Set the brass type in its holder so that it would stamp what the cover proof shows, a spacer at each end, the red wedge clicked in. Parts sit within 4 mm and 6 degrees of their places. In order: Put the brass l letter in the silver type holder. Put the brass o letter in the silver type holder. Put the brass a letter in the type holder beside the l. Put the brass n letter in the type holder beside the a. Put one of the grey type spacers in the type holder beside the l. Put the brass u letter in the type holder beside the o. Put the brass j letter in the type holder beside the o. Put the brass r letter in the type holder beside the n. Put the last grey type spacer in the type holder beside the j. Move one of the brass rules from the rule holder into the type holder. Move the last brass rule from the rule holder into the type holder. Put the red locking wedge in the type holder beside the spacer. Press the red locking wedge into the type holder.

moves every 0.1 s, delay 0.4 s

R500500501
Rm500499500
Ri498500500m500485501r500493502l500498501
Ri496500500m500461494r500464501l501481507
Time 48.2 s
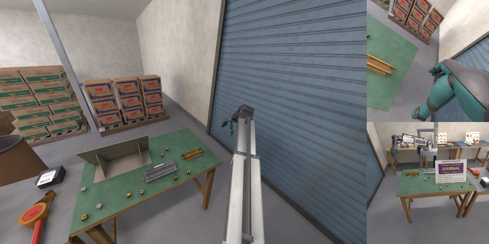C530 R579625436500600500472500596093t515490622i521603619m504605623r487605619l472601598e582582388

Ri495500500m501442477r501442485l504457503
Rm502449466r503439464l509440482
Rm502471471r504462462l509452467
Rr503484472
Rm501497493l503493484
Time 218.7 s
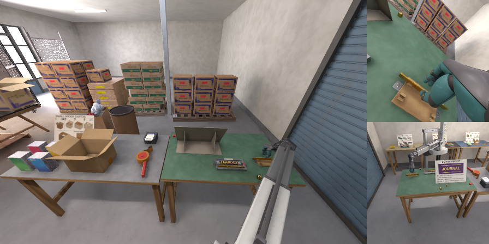C530 R657680425499600499504501600020t515530622i521565623m504565623r487565619l472568608e642629380

hold
hold
hold
R498499501
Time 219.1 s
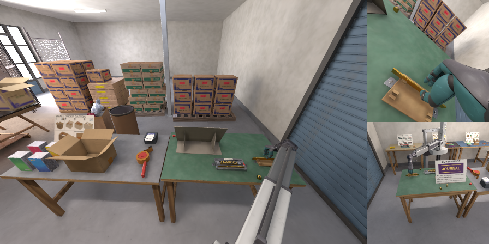C530 R661683426500600499505501600020t515530622i521565623m504565623r487565619l472568608e645631381

hold
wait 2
R499506501
R498513501500501500500
R498514501
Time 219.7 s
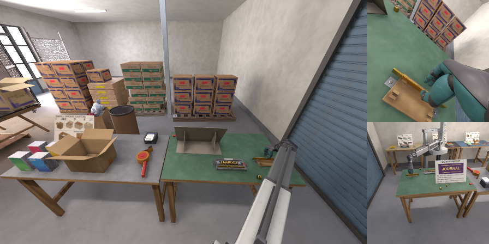C530 R660683426500600500505500600020t515530622i521565623m504565623r487565619l472568608e645631381

R499512500
R499507500
hold
R499500501
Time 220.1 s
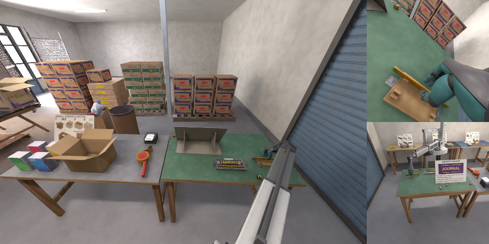C530 R660687426500600500506500600020t515530622i521565623m504565623r487565619l472568608e644634381

hold
Rt500501500i500496499m500499500r500498500l500498500
Rt500505500i500493499m500496500r500495500l500495500
Ri500495499r500495500
Rt500504500m500496500r500495500l500495500
Rt500504500i500498499m500496500r500495500l500495500
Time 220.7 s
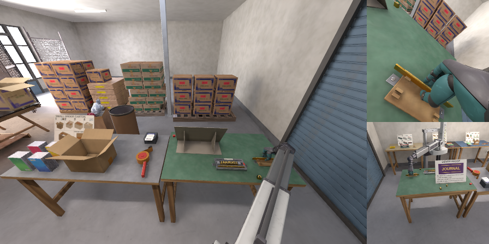C530 R660689426500600500506500600020t515530622i521565623m504565623r487565619l472568608e644637381

Ri500496499m500496500r500495500l500495500
Rt500504500i500498499m500496500r500495500l500494499
Rt500504500i500502501m500496500r500495500l500495499
Rt500504500m500496500r500499500
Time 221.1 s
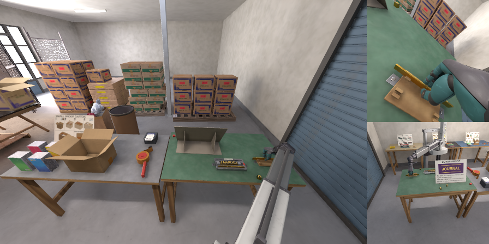C530 R660689426500600500506500600011t515535622i521559622m504561623r487560619l472562608e644637381

Rt500499500m500495500
Ri500499500m500501500
Ri500496499m500501500l500501500
Ri500495499
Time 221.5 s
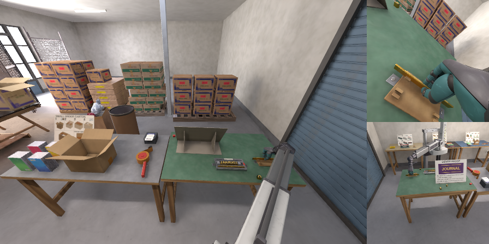C530 R660689426500600500506500600003t515538622i521557621m504556623r487555620l472555607e644637381

Rl500502501
Ri500497499l500506501
Rt501509497m500497499r500498499l501504501
Rt503523489i499490496m501492496r501496498l501500500
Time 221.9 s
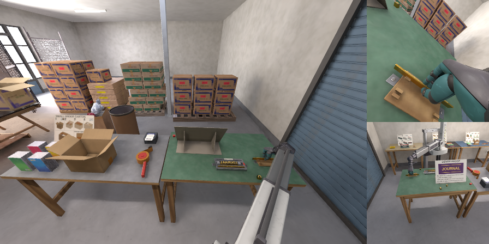C530 R660689426500600500506500600004t515537622i521557622m504556623r487555620l472555607e644637381

Rt505535479i499482492m501489494r501494498l501497500
Rt506536477i499480491m501488494r501494497
Rl500498500
Rt506534478i501480491r501493497
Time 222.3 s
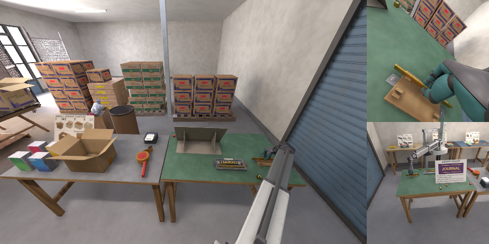C530 R660689426500600500506500600001t515539622i521555621m504555623r487555620l472559608e644637381

Rr501494498l500499500
Ri500479491l500498500
Rt505531481i500481491
R499497500t504527485i500483493m500490495
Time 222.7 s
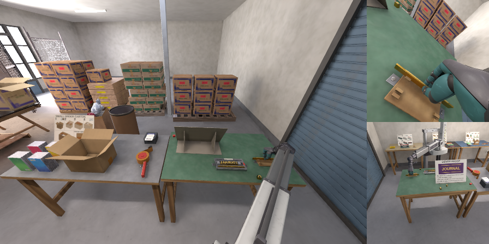C530 R660689426500600500505500600000t515541621i519554621m504555623r487555619l473556607e644637381

R499495500t503524487i500485494m500491496l500499500
R499492500t503522489i501486495m500492496r500495498
R499489500500501500500t503521490i502487495
R499488500t502520491i499488496m501493497l500499500
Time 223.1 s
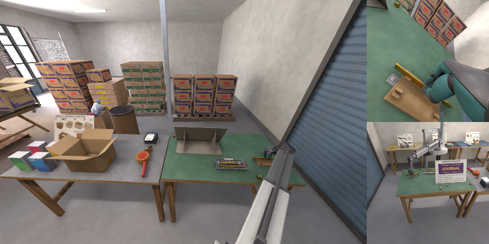C530 R660689426500600500505500600000t515541621i520554621m504555623r488555620l473554607e644637381

R499487501r501497499
R499491501t501520490i500489496m501496498r500499500
Rt501520491
Rt501519491i499490497l500499500
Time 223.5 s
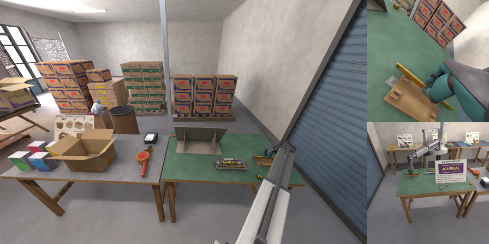C530 R660686426500600500506500600000t516540621i520554621m503554622r487552619l473553607e644634381

hold
R498498500r501497499
R491490500
R480483500
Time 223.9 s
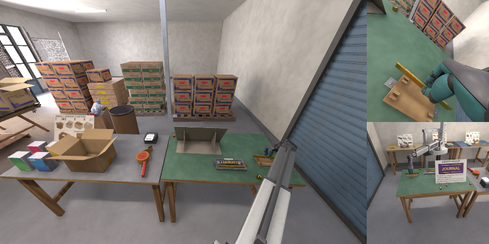C530 R660683426500600500506500600000t516540621i522554621m504554622r487553619l473553607e644631381

R462485499499499499500
R446492498499498499500
R438497497499498499500t500518491r500498499
R437499497499498498500
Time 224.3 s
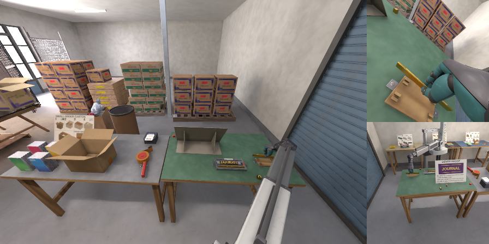C530 R658681426500600500506500600000t516540621i521554621m504554622r488553619l472552607e643630380

R437499497499498499500
R437499497499498499500
R437500497499498499500
R437500497498498499500
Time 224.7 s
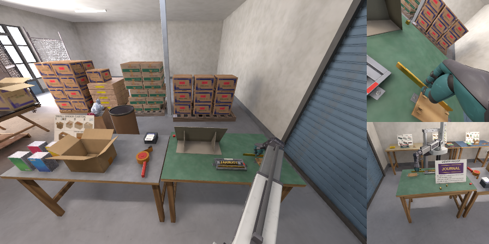C530 R635678425502600499504501600000t516540621i521554621m504554622r488552619l472552607e623627379

R439501497
R443503498499499499500
R460510499
R479515500499499500500
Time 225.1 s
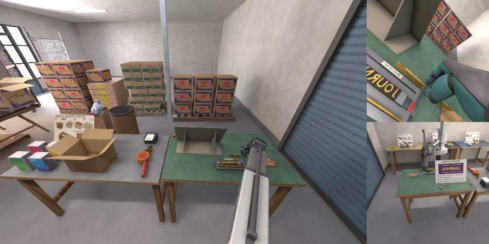C530 R607678423505600497501503600000t516540621i521554621m504554622r487552619l472552607e598626376

R492511501
hold
hold
hold
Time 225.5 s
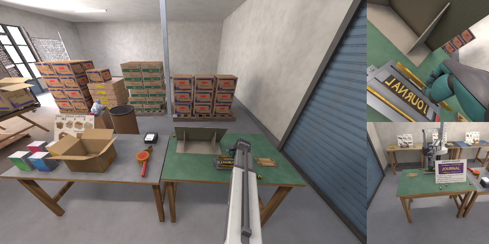C531 R594681421507600496502504600000t516540621i521554621m504554622r487552619l472552607e584628373

hold
hold
R500500500t499518492m500496498r500499500
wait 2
Rr501497499
R500501501501499500500
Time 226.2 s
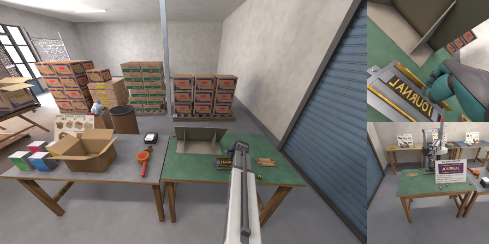C530 R586683422506600496500504600000t516540621i521554621m504554622r487552619l472552607e576630374

R500502502
R500502502
R499502502500500499500
hold
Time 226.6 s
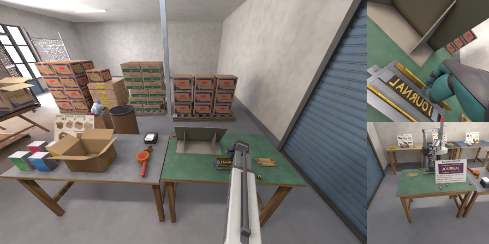C530 R586683422506600496499504600000t516540621i521554621m504554622r487553619l472552607e576630374

hold
hold
R500499501500499500500
R500499501501499500500
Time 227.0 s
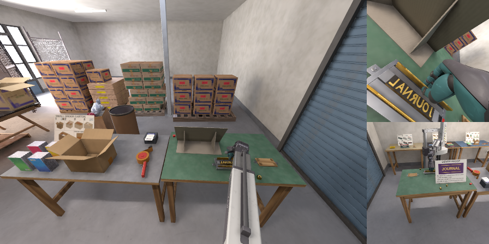C530 R586684423507600497499504600000t516540621i521554621m504554622r488553619l472552607e576631374

R500500501501499500500
R500501501
R500502501
R499503501m500497499
R499503500
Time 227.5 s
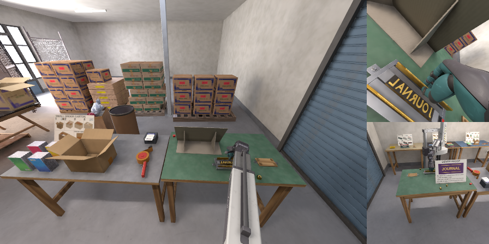C530 R586684423507600497498503600000t516540621i521554621m504554622r488553619l472552607e576631374

R499502500
R499502501500500501500
R498502501500500502500
R498502500500500503500
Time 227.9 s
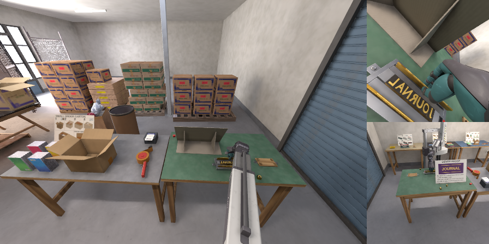C530 R586685423507600498497502600000t516540621i521554621m504554622r488553619l472552607e576632374

R500502500500500503500
R501502500500500503500
R501503501
R500502501500500501500
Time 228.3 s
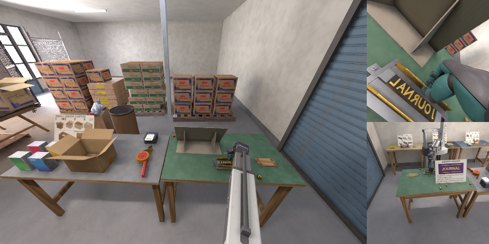C530 R585686423505600498497502600000t516540621i521554621m504554623r488553619l472552607e577633374

hold
hold
R500500501t499514494i500492497m501498499r500499499
Rt500505498i500497499m500499499r500499500
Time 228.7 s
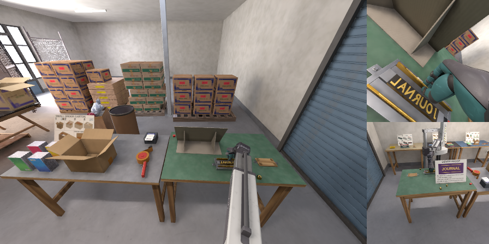C530 R585687423501600498497502600000t516540621i521554621m504554623r488552619l472552607e579634374

Rt500499500i500501500m500501500r500501500
Rl500501500
Ri500501500m500501500r500501500l500502500
Rt500500499i500501500m500502500r500502500
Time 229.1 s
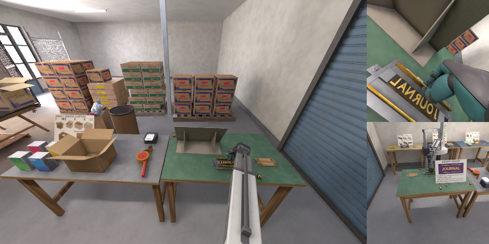C530 R585687423501600498497502600000t516540621i521554621m504554623r488552619l472552607e579634374

Rt500497500i500503501m500503500r500504500l500504501
Rt500495500i499506501m500505500r500507500l500505501
Ri500505501m500505500r500507500l500508501
Rt500498500
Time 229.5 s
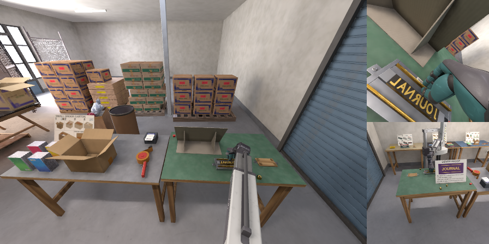C530 R585687423501600498497502600002t516538622i521556621m504555623r488553619l473552607e579634374

R500498500l500505500
R500490500l499504500
R499481500l499504500
R499477501
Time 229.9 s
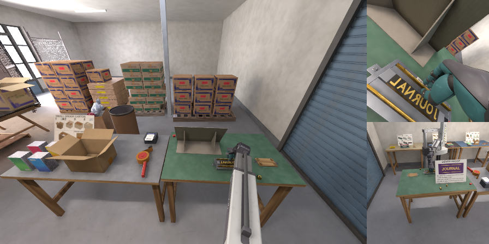C530 R585687423501600498497502600011t516534622i521561622m504560622r488560619l472558608e579634374

R500478501
R500487501
hold
hold
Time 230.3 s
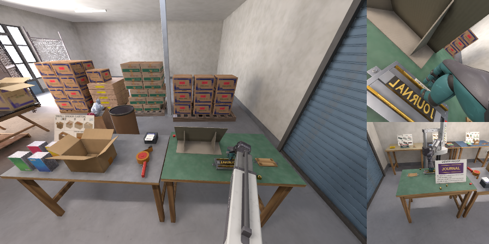C530 R585683423501600498497502600013t516533622i521562622m504562623r488562619l472564608e579631374

hold
Rt499499501i500502501m500499500l500501500
Rt499490502i499513501m501494496r500496498
Rt499475503i497527500m501483485r501485491l503490497
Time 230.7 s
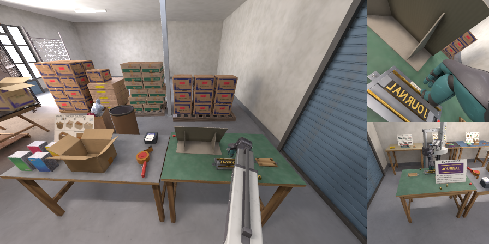C530 R591677424501600498497502600013t516533622i521562622m504562623r488562619l471566608e585626375

Rt500466501i496535497m502480474r502475476l508475487
Rt501467498i496529495m500484472r503478468l510469471
Ri498518495m501491480r502485473l507479469
Ri498507498m501496490r501496484
Rt500496499m501498495r500498493l502498490
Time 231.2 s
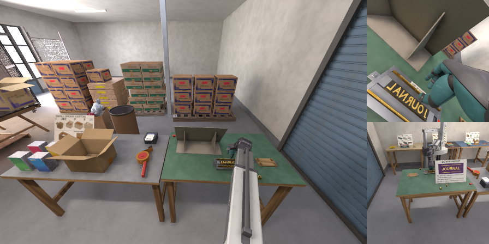C530 R585677423501600498497502600032t514518625i520580624m506550613r488552614l473560607e579626374

Rr500499495
R493500499500501500500t499503500i499497501l501499496
R480500498500503500500t499507500i499494502l501500497
R465500496500506500500t500510500i500491503r500499498
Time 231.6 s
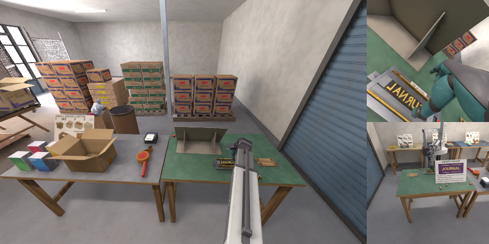C530 R585677423501600498497502600064t516491622i516603619m506537589r491533582l481533575e579626374

R451500495500509500500t500510500i500490503
R442500494500511500500t500511500i500490502
R439500493500511500500t500511500i500490502
R439500493500511500500t500510500i500489501
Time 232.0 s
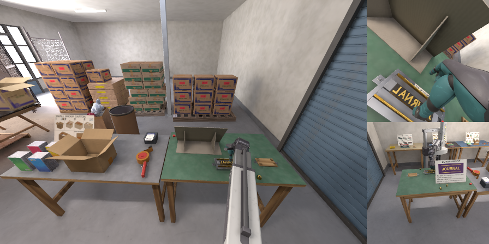C530 R579677423501600498501502600058t515495622i515599620m507537587r491532579l481532571e575626373

R438500493500511501500t500508500i500490501
R438500493500511501500t500506500
R439500493500511500500t500505500i500496500
R439500493500511500500t500505500i500501500
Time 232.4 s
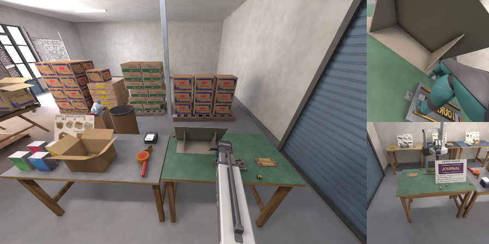C531 R561677419501600498519502598038t515508622i515586623m507537587r491531578l481532571e557626368

R439500494500511501500t500505500i500501500
R439500494500511501500t500500499i499500500
R439500493500511501500t500500499i499500500
R439500493500511501500t500501500i500497500
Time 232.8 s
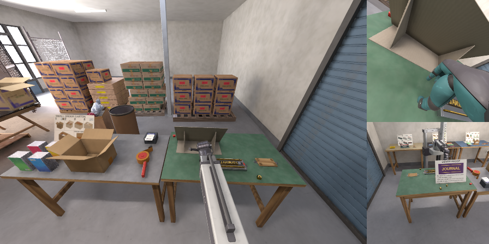C530 R534677416501600499535501594026t515516622i515578623m507537587r491531578l481532571e532626365

R439500493500511501500t500499500i500504500l501500500
R440501494500511501500t501507499i501497500m500499498r500499497l501500498
R442501494500511501500t500501500i500504500m499500500r500500499l501500500
R450502495500509500500i500500499
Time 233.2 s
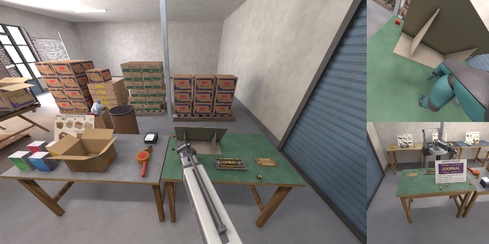C531 R506678411500600499549500587024t515518621i515579623m507537587r491531578l481532571e506628362

R463505496499506500500i499500500m500500501r500500501
R478506498499504501500i500498500
R492503500t500499500
Rt501507499i501491500m500499498r500500498l501500499
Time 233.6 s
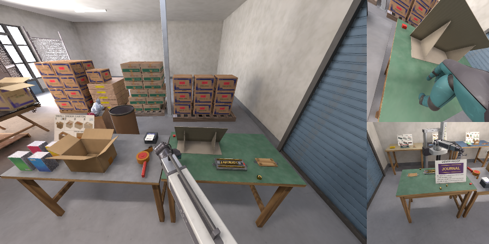C531 R480678408500600501563499577021t515522621i515579623m506536586r491531577l481532570e480628362

Rt500500501i500503500m499500500r500500499l501500500
R501500501i500501500m500501500
Rt499498500i499500499m500501501
Rt500499500i500497500
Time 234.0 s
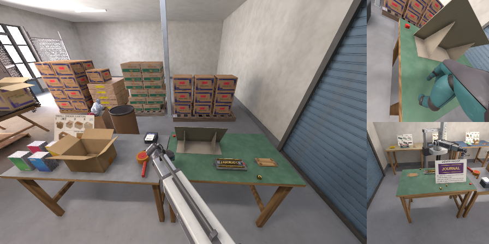C531 R472680407500600500567500574021t515520622i515577623m506536587r491531578l482532570e469629363

hold
R502500501
hold
hold
hold
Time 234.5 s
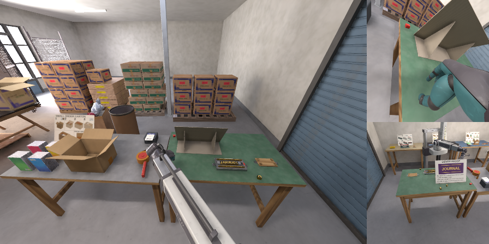C531 R472680407500600500567500574019t515521622i515575623m506537587r491531578l482532570e470629363

B502502497
B508510490
B516520480
R497502502 B524529470
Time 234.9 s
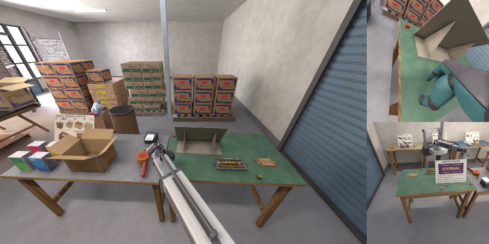C531 R472680407500600500567500574020t515521622i515574623m506537587r491531578l482532570e470629363

B531536462
B536542456
B539545452
B540546450
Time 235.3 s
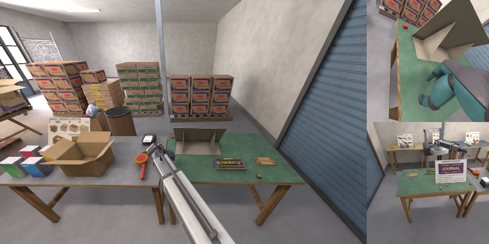C530 R469679411500600500567500574020t515521622i515574623m506537587r491531578l482532570e466628366

B539546451
B536542455
B531536461
B524529470
